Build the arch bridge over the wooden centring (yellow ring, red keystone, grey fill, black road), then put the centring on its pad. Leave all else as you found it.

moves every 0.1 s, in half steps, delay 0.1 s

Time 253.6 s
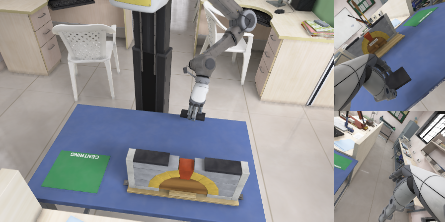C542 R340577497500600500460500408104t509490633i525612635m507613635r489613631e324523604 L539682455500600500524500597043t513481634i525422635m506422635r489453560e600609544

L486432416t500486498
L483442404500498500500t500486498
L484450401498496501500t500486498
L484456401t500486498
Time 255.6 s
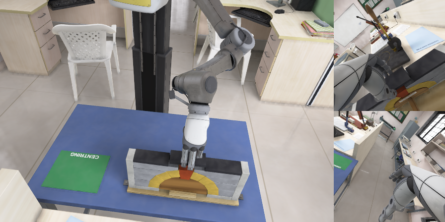C542 R340577497500600500460500408104t509490633i525612635m507613635r489613631e324522604 L524651367501600499512501599043t513481634i525422635m506422635r489453560e574603468

Lt498486498
Lt498486497
L501502502t498486498m500507498
L502508503t498486498
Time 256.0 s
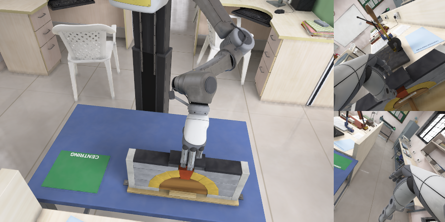C542 R340577497500600500460500408104t509490633i525612635m507613635r489613631e324522604 L523652367500600498512502599043t513481634i525422635m507422636r489453560e574603469

L500514504498502501500t498486498
L499516503t498486498i500506499
L501512502t498486498
L501506502t498486498
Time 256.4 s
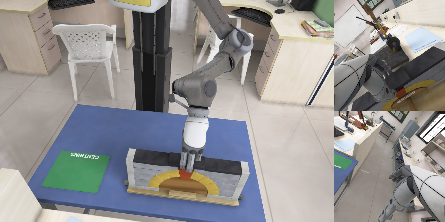C542 R340577497500600500460500408104t509490633i525612635m507613635r489613631e324522604 L523655367500600498513502599043t513481634i526422635m507422636r489453560e574604469

Lt498486498
Lt498486498
Lt498486498
Lt498486498
Lt498489498i499505499m500505498
Lt499496500i500502500m500502500
Lt500501500i500499500m500499500
hold
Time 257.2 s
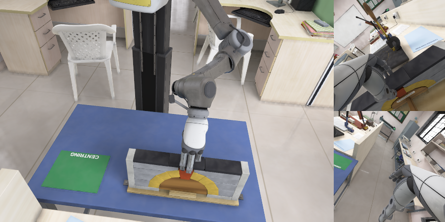C542 R340577497500600500460500408104t509490633i525612635m507613635r489613631e324522604 L523656367500600498513502599044t513482634i526422635m507422635r489453560e573605470

Lt500501500i500499500m500499500
Li500499500m500499500
Lt500503500i500497500m500497500
Lt499505500i500493500m500492500r500501503
Li500493500r500503506
Lt500501500r500503507
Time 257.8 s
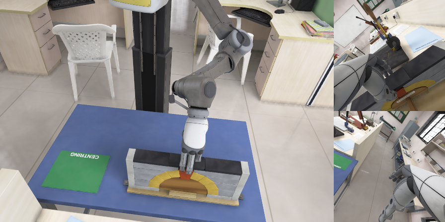C542 R340577497500600500460500408104t509490633i525612635m507613635r489613631e324522604 L523656367500600498513502599052t513486634i526417635m507417636r489453561e573605470

Lr500502507
hold
Lr500500503
L501488502
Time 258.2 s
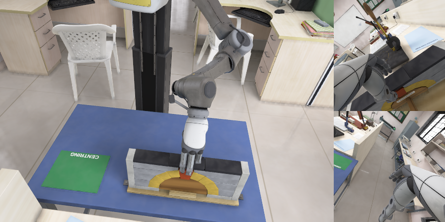C542 R340577497500600500460500408104t509490633i525612635m507613635r489613631e324522604 L523656367500600498513502599058t512487634i526412635m507412636r489457570e573605470

L501474502
L501452502501498502500
L502434503502494503500e513470486
L503416505501482506500e513470486
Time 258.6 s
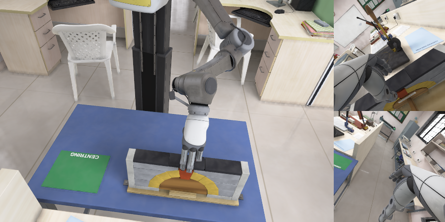C542 R340577497500600500460500408104t509490633i525612635m507613635r489613631e324522604 L523652367500600498513502599058t512487634i526412635m507412636r489456571e575603469

L505410509501470511500
L504434516500460516500
L506468524499452519500
L507500528497446520500
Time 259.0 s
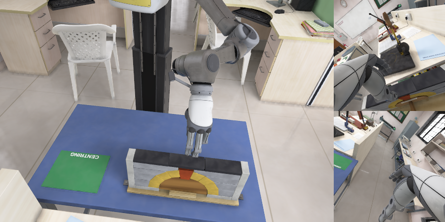C542 R340577497500600500460500408104t509490633i525612635m507613635r489613631e324522604 L523634369492600497492502600058t512487634i526412635m507412636r489456571e577599468

L507516528496446521500
L507526528493446520500
L505532529492446518500
L504540532491446517500
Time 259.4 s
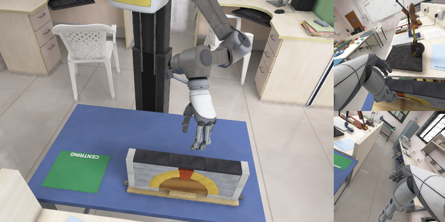C542 R340577497500600500460500408104t509490633i525612635m507613635r489613631e324523604 L524636374479597488454501589058t512487634i526412635m507412636r489456571e574609474

L504546532487446514500e460558536
L501552531484446513500e455558539
L501558531484446513500e449558540
L501568531483446511500
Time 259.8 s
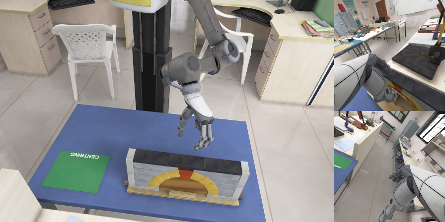C542 R340577497500600500460500408104t509490633i525612635m507613635r489613631e324522604 L525645380476592470423501564058t512487634i526412635m507412636r489456571e566622482

L500578530483446510500
L500594525483450507500
L499602519484456504500e436538529
L497594511488468502500e449524515
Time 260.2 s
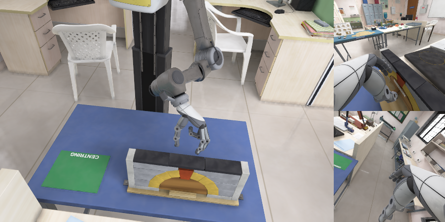C542 R340577497500600500460500408104t509490633i525612635m507613635r489613631e324522604 L526661384484586451404500530058t512487634i526412635m507412636r489456571e553634492

L497578504492478502500e461514503
L501554497
L502532495498496501500
L503512496
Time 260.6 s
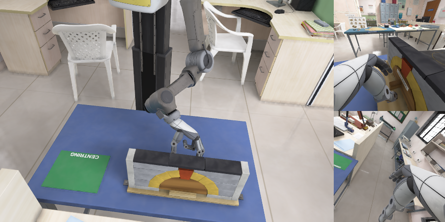C542 R340577497500600500460500408104t509490633i525612635m507613635r489613631e324522604 L525678385493582443401500512058t512487634i526412635m507412636r489456571e545638494

hold
hold
L502504499t500498500i500502500m500502500
L502510495t501495500i500505500m500506500
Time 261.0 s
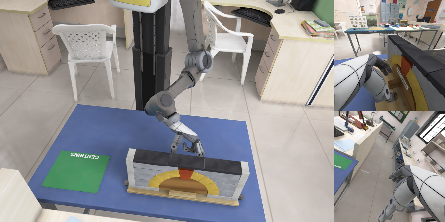C542 R340577497500600500460500408104t509490633i525612635m507613635r489613631e324522604 L525680384493582443401499512058t512487634i526412635m507412636r489456571e544638493

L500518488
L498522485t501496500i500505500m500506500
L499518487t501496500i500505500m500506500
L502512492t501496500i500505500m500506500
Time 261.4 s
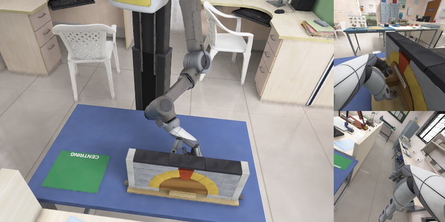C542 R340577497500600500460500408104t509490633i525612635m507613635r489613631e324522604 L525684381493582443401499512046t513482634i526418635m507419636r489456571e542637491

Lt501496500i500505500m500506500
Lt501495500i500505500m500506500
L501498502t501495500i500505500m500506500
Lt501495500i500505500m500506500
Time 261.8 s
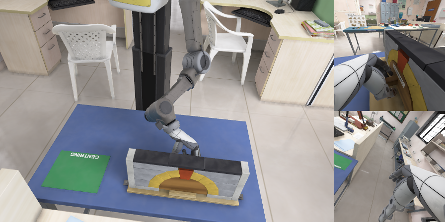C542 R340577497500600500460500408104t509490633i525612635m507613635r489613631e324522604 L525685381493582443401499512034t514476634i526425635m507427636r489456571e541637491

Lt501495500i500505500m500506500
Lt501495500i500505500m500506500
Lt501495500i500506500m500503499
Lt501495500i500506500m500501499
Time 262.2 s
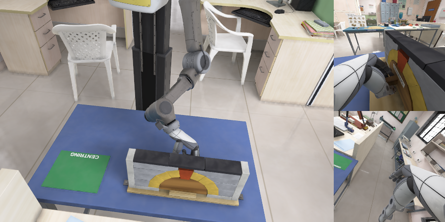C542 R340577497500600500460500408104t509490633i525612635m507613635r489613631e324522604 L525685380493582443401499512023t515471634i526431636m507433636r489456571e541637491

Lt501495500i500506500
Lt501495500i500501500
Lt501495500i499500499
Lt500495498i499506498m500503498
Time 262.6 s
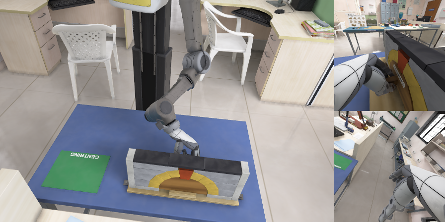C542 R340577497500600500460500408104t509490633i525612635m507613635r489613631e324522604 L525685380493582443401499512015t516465635i526434636m507433636r489456571e541637491

L503500505t502480492i497516495m499511495r500500498
L503500510t504466484i496523492m499519491r500500497
L503500514t505461480i495525490m498520490r500500497
L503502517t505461480r500500497
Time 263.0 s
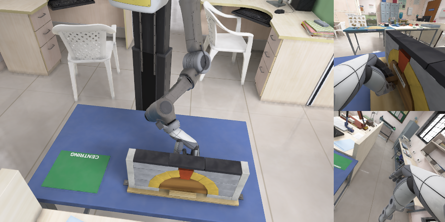C542 R340577497500600500460500408104t509490633i525612635m507613635r489613631e324522604 L525685381493582443401499512011t516463634i525436636m508436634r489456569e542637491

L503502519t505461479m499518491r500500497
L503502521t504460479i503524489r500500497
L504500523502500499500t504461479i504525489r500499497
L504498523t503461480i499524489r500499497
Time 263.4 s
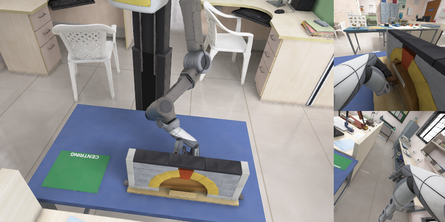C542 R340577497500600500460500408104t509490633i525612635m507613635r489613631e324522604 L525686384493582443401500512010t516463634i527436636m504436634r489456565e543638494

L504498523500500500500t503461480i494523490r500499497
L504498528t503461480e513504516
L505496534t503461480i492522490m501517491r500499498
L504498541t503462481i490520491m501516492
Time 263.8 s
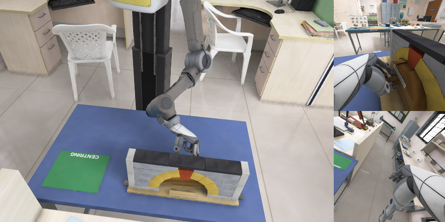C542 R340577497500600500460500408104t509490633i525612635m507613635r489613631e324522604 L526686389494582443401500511010t516463634i531437636m505436634r489455562e544639497

L506498544t502464482m501515493r500498499
L507496546t502463481i497522490
L506490544t503462480m498517491
L506484540t502462481m498517492
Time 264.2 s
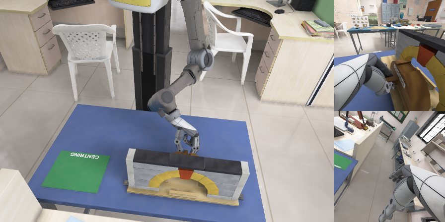C542 R340577497500600500460500408104t509490633i525612635m507613635r489613631e324522604 L527686398493582443401500512011t516463634i524436636m508436635r489453560e548641505

L506478536t502462481e517500523
L505470529t502461479i498522490
L505470522t502461480
L504478516t502462481i497521491
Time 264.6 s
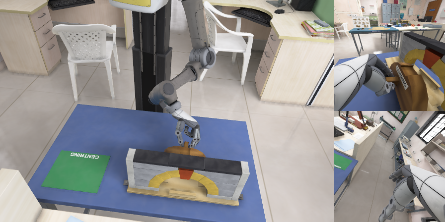C542 R340577497500600500460500408104t509490633i525612635m507613635r489613631e324523604 L528681405493582444401500512010t516463634i527437635m509436635r489453560e551642511

L503486510t502462481i494519492m496516492
L501490506t502464483i494517493
Lt502465484m497515493
Lt502464483i496519492
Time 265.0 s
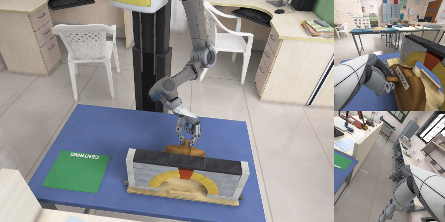C542 R340577497500600500460500408104t509490633i525612635m507613635r489613631e324523604 L528679407493582444401500512011t516463634i527437636m506436635r489453560e552642512

Lt502464482
L502500508t502464482
L503502517t502463482i495519492m500516492
L504508532498502501500t502463482i495520492
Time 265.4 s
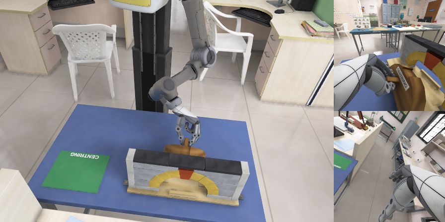C542 R340577497500600500460500408104t509490633i525612635m507613635r489613631e324523604 L528679408493582444401500512011t516463634i527437636m506436635r489453560e552642513

L506514547t502463482
L506522556498504501500t502463482e518500545
L506526556t502464482e519498542
L505526550500502500500t502465483i494518492m499515492
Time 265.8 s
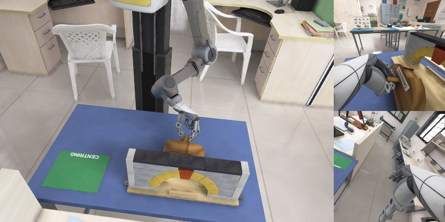C542 R340577497500600500460500408104t509490633i525612635m507613635r489613631e324522604 L529683417492582443401500514011t516463634i529437636m507436635r489453560e555642521

L504524544500504500500t501466484
L502518533t501466484m498515493
L503512521t501466484
Lt502465484
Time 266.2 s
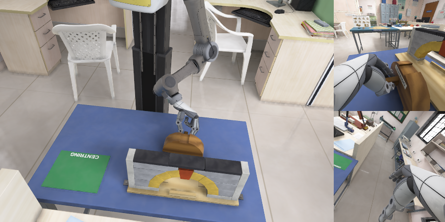C542 R340577497500600500460500408104t509490633i525612635m507613635r489613631e324523604 L529688425491581442401500516011t516463634i528437636m507436635r489453560e557642529

Lt502465483m499515492
L501500502t502465483i495519492
Lt502465483
Lt501469486i495517493m500514493
L501500502t500486496i497507498m500506498
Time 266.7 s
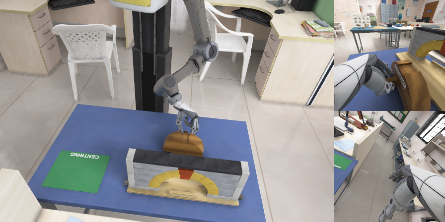C542 R340577497500600500460500408104t509490633i525612635m507613635r489613631e324523604 L529688426491581442401501516011t516463634i528437636m505436635r489453560e557642530

Lt500501500i500499500m500499500
hold
Li501499500
Lt500500499m500499500
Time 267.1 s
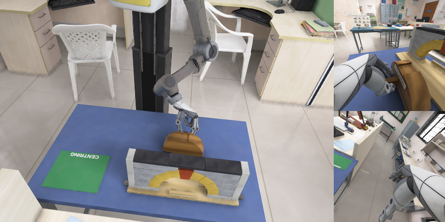C542 R340577497500600500460500408104t509490633i525612635m507613635r489613631e324523604 L529688426491581443401500516015t516466634i528435636m505434635r489453560e557642530

Lt500501500i500498500m500498500
Lt499505500i500493500m500494500r500501502
Lt499508500i499490499m501491500r500503506
Lt498509500i498490499m501489500r500503507
Lt498509500i498490500m501489500r500502507
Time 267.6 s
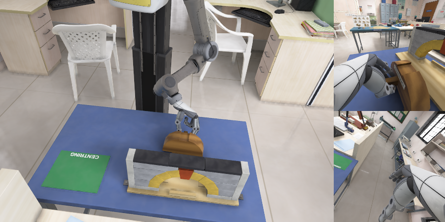C542 R340577497500600500460500408104t509490633i525612635m507613635r489613631e324523604 L529688426491582443401500516026t515470634i528428636m506428635r489454563e557642530

Lt498510500i499490500m500489500r500501505
Lt498510500i500490500m500489500
Lt498510500i500491500m500491500r500500502
Lm500495500
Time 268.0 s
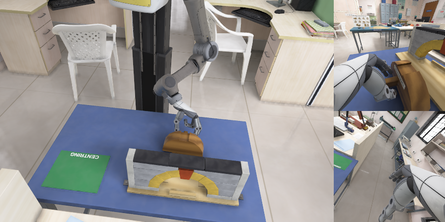C542 R340577497500600500460500408104t509490633i525612635m507613635r489613631e324523604 L529688426491582443401500516052t513483634i526415635m506414636r489457570e557642530

Lm500499500
Lt500501500
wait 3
L501498502
L502496503
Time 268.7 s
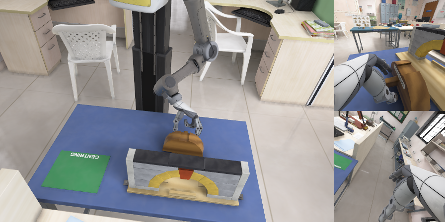C542 R340577497500600500460500408104t509490633i525612635m507613635r489613631e324523604 L529688426491582443401500516063t512489634i526410635m506409635r489457571e557642530

L503496505
L505486509
L504474516502502499500
L504454516504510500500e528488505
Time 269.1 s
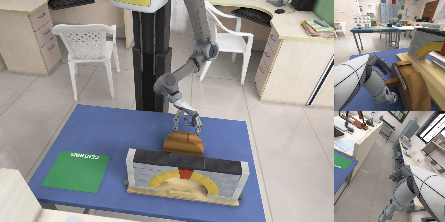C542 R340577497500600500460500408104t509490633i525612635m507613635r489613631e324523604 L529686427491582443401500516063t512489634i526410635m506409635r489457571e558642531

L506438510508522498500e549478498
L506438499512536498500e563470486
L504448486516546496500e572462469
L502460478518552492500e574452457
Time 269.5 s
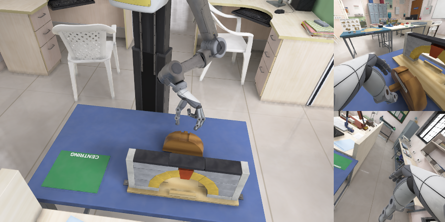C542 R340577497500600500460500408104t509490633i525612635m507613635r489613631e324523604 L529675429482586452406500535063t512489634i526410635m506409635r489457571e567638531

L500466475517554490500e573446450
L499470473517554490500e568442446
L498474476517552489500e564438442
L498474476514552488500
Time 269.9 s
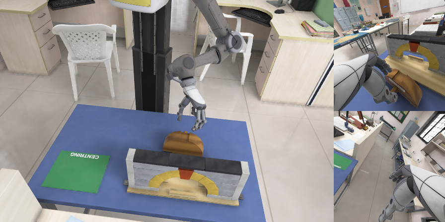C542 R340577497500600500460500408104t509490633i525612635m507613635r489613631e324523604 L529668424474593473427500569063t512489634i526410635m506409635r489457571e583627521

L498476476513554486500
L495480475512554484500
L495482478509552483500e537430438
L495484478506552483500
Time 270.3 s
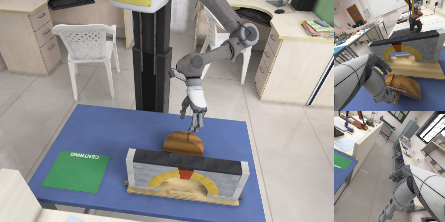C542 R340577497500600500460500408104t509490633i525612635m507613635r489613631e324523604 L528664419478597492460499591063t512489634i526410635m506409635r489457571e593613509

L495488478505554481500
L496494480504554482500
L495500482502552483500
L495516487500544484500
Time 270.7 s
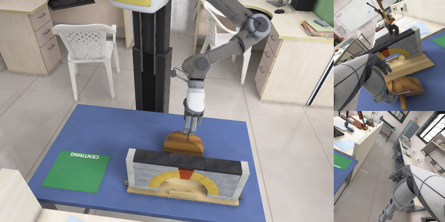C542 R340577497500600500460500408104t509490633i525612635m507613635r489613631e324523604 L527663415491600502498498600063t512489634i526410635m506409635r489457571e599599497

L497532490499534487500
L500534496498522492500
L500528500499510498500
L500516504
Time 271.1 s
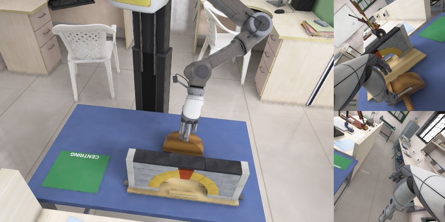C542 R340577497500600500460500408104t509490633i525612635m507613635r489613631e324523604 L526669413501600502520498598063t512489634i526410635m506409635r489457571e598596492

hold
hold
hold
L499506503
L500518504498498501500
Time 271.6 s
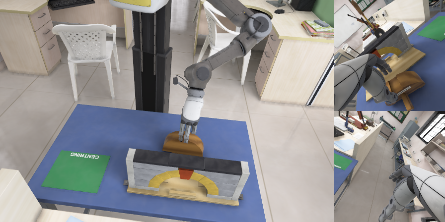C542 R340577497500600500460500408104t509490633i525612635m507613635r489613631e324523604 L526670413500600502521498598063t512489634i526410635m506409635r489457571e598597493

L501532506
L501540506496500500500e487528510
L500536504
L501524502
